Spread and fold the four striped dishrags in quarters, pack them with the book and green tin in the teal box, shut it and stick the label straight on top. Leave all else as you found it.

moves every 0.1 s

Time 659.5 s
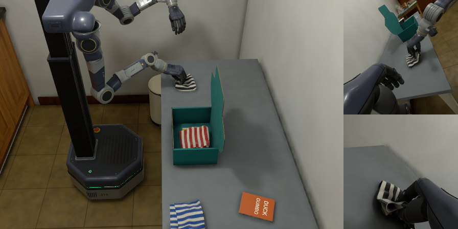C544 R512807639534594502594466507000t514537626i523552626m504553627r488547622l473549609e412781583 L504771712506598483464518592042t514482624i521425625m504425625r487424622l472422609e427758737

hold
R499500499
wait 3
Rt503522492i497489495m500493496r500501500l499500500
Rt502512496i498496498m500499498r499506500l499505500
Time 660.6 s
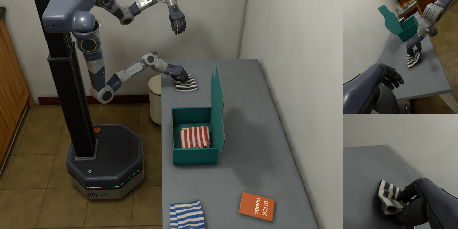C544 R512807639534594502594466507015t515533624i521564626m504562625r488559621l471562610e412781583 L504771712506598483464518592042t514482624i521425625m504425625r487424622l472422609e427758737

Rt500497500i500500499l501503499
Ri500499500
Rt500494500i500506500m500506500r500508500l500508500
Rt500494500i500506500
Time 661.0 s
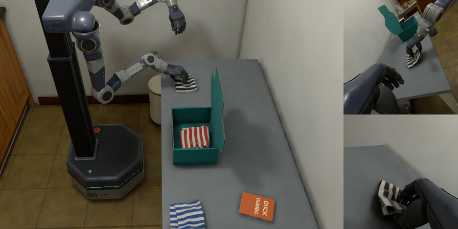C544 R512807639534594502594466507021t515529624i521565626m504565625r488565622l472567609e412781583 L504771712506598483464518592042t514482624i521425625m504425625r487424622l472422609e427758737

hold
hold
R498499499t500498500i500502500m500502500r500502500l500502500
R495498499
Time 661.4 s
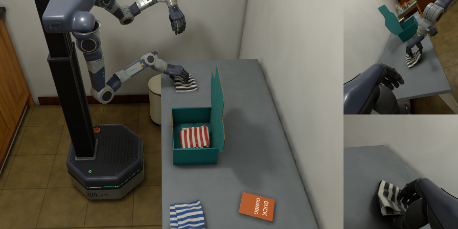C544 R511807639534594502594466507032t515524624i521571625m504570625r488571622l472573609e412781583 L504771712506598483464518592042t514482624i521425625m504425625r487424622l472422609e427758737

R491497499501499501500
R487496499501497503500
R488494497500496504500
R492492496499494505500
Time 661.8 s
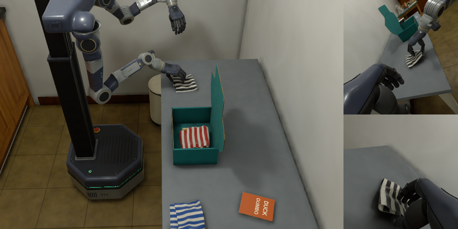C544 R507805639529595504595470512033t515523624i521571625m504571625r488572622l472574609e409781582 L504771712506598483464518592042t514482624i521425625m504425625r487424622l472422609e427758737

R496490496499492506500
R498489494499489508500
R498489493498486508500
R499489492497485508500
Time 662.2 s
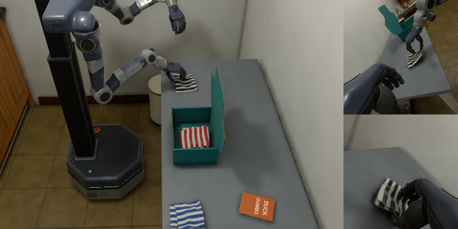C544 R505801637517598505594482530033t515523624i521571625m504571625r488572622l472574609e411781583 L504771712506598483464518592042t514482624i521425625m504425625r487424622l472422609e427758737

R500490492497485508500
R500493492498485506500
R501495492498486505500t500499500i500501500m500501500l500501500
R504496492498486504500
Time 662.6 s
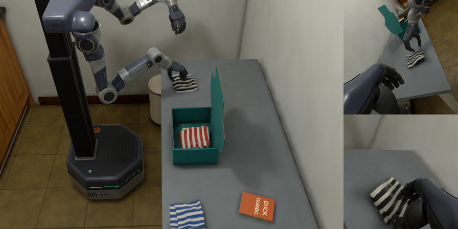C544 R506798633507600504586492550034t515522624i521572626m504572625r488572622l472574609e418780583 L504771712506598483464518592042t514482624i521425625m504425625r487424622l472422609e427758737

R506497492498486503500r500501500
R507498491499487502500
R507498492499488502500
R505498494499491501500
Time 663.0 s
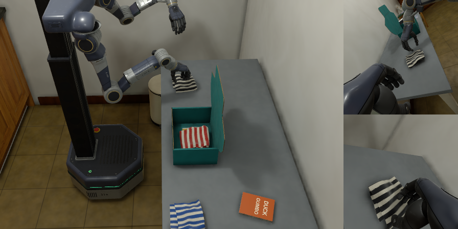C544 R509797630503600503575496566035t515522624i521572626m504572625r488573622l472575609e425779582 L504771712506598483464518592042t514482624i521425625m504425625r487424622l472422609e427758737

R503499496499495500500
R501500498500498500500
hold
hold
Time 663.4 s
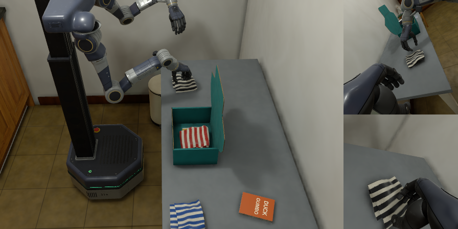C544 R510797630503600503573496569035t515522624i521572626m504572625r488573622l472575609e426779581 L504771712506598483464518592042t514482624i521425625m504425625r487424622l472422609e427758737

R500504497500499500500
R502509495
R503512494500499500500
R502514495500498500500
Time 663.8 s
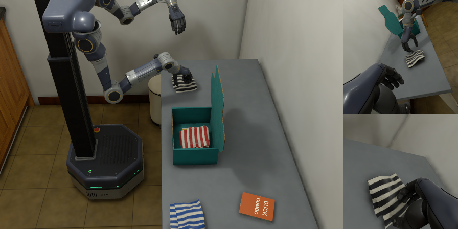C544 R511801628502600503571496570035t515522624i521572626m504572625r488573622l472575609e426779581 L504771712506598483464518592042t514482624i521425625m504425625r487424622l472422609e427758737

R501516497499498500500
R500516498499498500500
R499514499
R499511499501499499500
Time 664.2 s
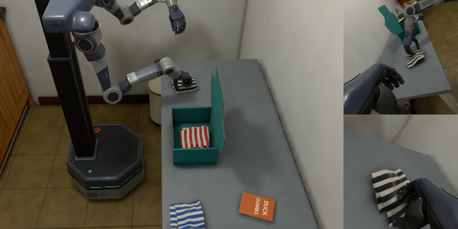C544 R511808627502600502570497572035t515522624i521572626m504572625r488573622l472575609e424779581 L504771712506598483464518592042t514482624i521425625m504425625r487424622l472422609e427758737

R499505500
R499501499500500500500
hold
R499500500
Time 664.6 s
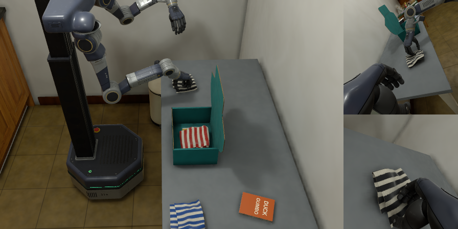C544 R511809627502600502569497572035t515522624i521572625m504572625r488573622l472575609e424779581 L504771712506598483464518592042t514482624i521425625m504425625r487424622l472422609e427758737

hold
hold
R499500499
R499502499
hold
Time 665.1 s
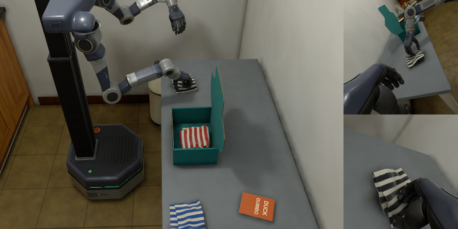C544 R511809628503600502569496572035t515522624i521572625m504572625r488573622l472575609e424779581 L504771712506598483464518592042t514482624i521425625m504425625r487424622l472422609e427758737

R499502499t500501501i500498500m500499501r500498500l500499500
Rt500503500r500494500l500494500
R499502499t501509498i500495499m500498499r500494500
R499503499t501515497i500492499m500496499r500495500l500494500
Rr500497500
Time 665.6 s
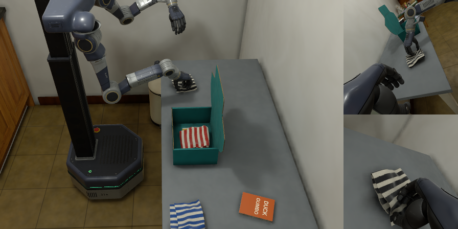C544 R511809628503600503569496572023t516530623i521569625m504569624r488567622l472569609e424779581 L504771712506598483464518592042t514482624i521425625m504425625r487424622l472422609e427758737

Ri500493499m500497500r500498500 L499499498
Rt500505499i500494499m500497500r500497500l500497500
R498503498t500504499i500494499m500497500r500496500l500497500
Rt500504499m500497500l501497500
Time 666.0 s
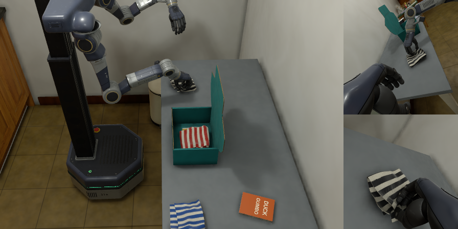C544 R512809628503600503569496572010t516539621i521563624m504565624r488563622l472565610e424779581 L504771712506598483464518592042t514482624i521425625m504425625r487424622l472422609e427758737

R498503499t500504499i500495499m500497500r500497500l501497500
Rr500498500
Ri499495499m500498500r500498500l500498500
R498504498t501503499r500498500l500498500
Rm500498500
R498503498t501504499i500496499
Rr500499500l500499500
Ri500495499m500499500
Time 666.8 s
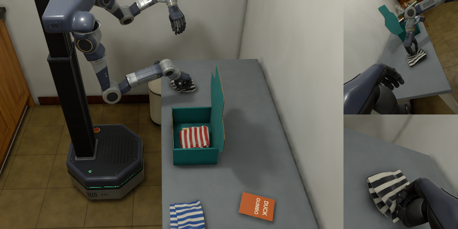C544 R512809628503600503569496572002t516542621i521559624m504560624r488558622l473560609e424779581 L504771712506598483464518592042t514482624i521425625m504425625r487424622l472422609e427758737

Rr500499500l500499500
Rm500499500r500499500
Rt500503499m500499500r500499500l500499500
Ri500495499
Rt501504499m500499500r500499500
Rl500499500
Rm500499500r500499500
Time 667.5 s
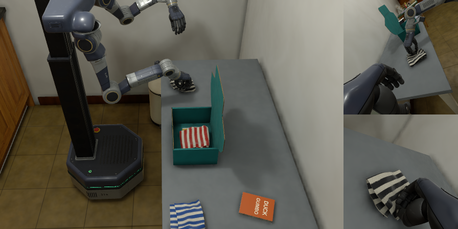C544 R512809628503600503569496572000t516543621i521558624m504559624r488556622l473558609e424779581 L504771712506598483464518592042t514482624i521425625m504425625r487424622l472422609e427758737

R499499499500500500500i500495499r500499500l500499500
R498499499t500503499m500499500
R498497499t500504499m500499500r500499500l500499500
R498491499499500501500m500499500
